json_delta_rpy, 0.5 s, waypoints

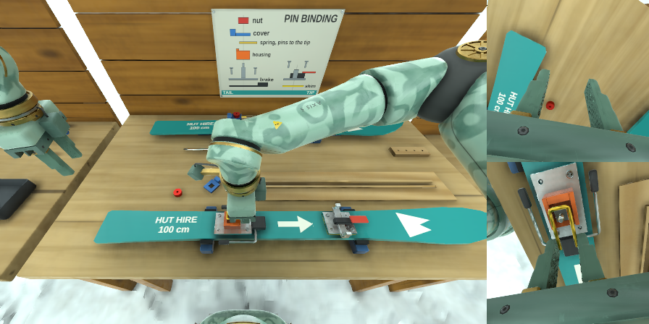R 346 -3 112, 0 -7 -100, 100 1 0, 23. L 428 391 196, -1 1 -100, 97 25 0, 44. Base. Head 0 49. Camera 154 0 506, 66 0 -75, 0 -100 0

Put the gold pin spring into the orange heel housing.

{"right": {"position": {"x": 0.0, "y": -1.6, "z": -9.8}, "rotation": {"roll": -2.5, "pitch": 0.0, "yaw": 0.0}, "grip": 0.16}, "left": {"position": {"x": 0.0, "y": -0.3, "z": 0.1}, "rotation": {"roll": -0.1, "pitch": 0.1, "yaw": 0.0}}, "base": {"forward": 0.0, "left": -0.1, "turn_left": 0.0}}
